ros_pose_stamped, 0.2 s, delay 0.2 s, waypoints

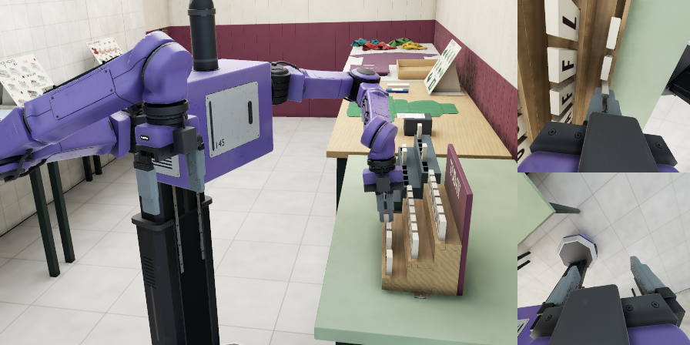R 328 -408 330, 0 0 -100, 0 -100 0, 94. L 442 201 77, 14 -2 -99, -91 -40 -12, 11. Base. Camera 908 -959 648, -56 75 -34, 81 58 -4
right_pose: {position: {x: 0.3277, y: -0.4080, z: 0.3300}, orientation: {x: -1.000, y: 0.000, z: 0.000, w: 0.000}}
right_gripper: {position: 0.0940}
left_pose: {position: {x: 0.4421, y: 0.2011, z: 0.0771}, orientation: {x: -0.833, y: 0.548, z: -0.065, w: 0.031}}
left_gripper: {position: 0.0108}
base: {forward: 0.0000, left: 0.0000, turn_left: 0.000}

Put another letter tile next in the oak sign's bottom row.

right_pose: {position: {x: 0.3282, y: -0.4078, z: 0.3299}, orientation: {x: -1.000, y: 0.000, z: 0.000, w: 0.000}}
left_pose: {position: {x: 0.4465, y: 0.2019, z: 0.0691}, orientation: {x: -0.834, y: 0.551, z: -0.022, w: 0.015}}
left_gripper: {position: 0.0000}
base: {forward: 0.0000, left: -0.0001, turn_left: 0.000}
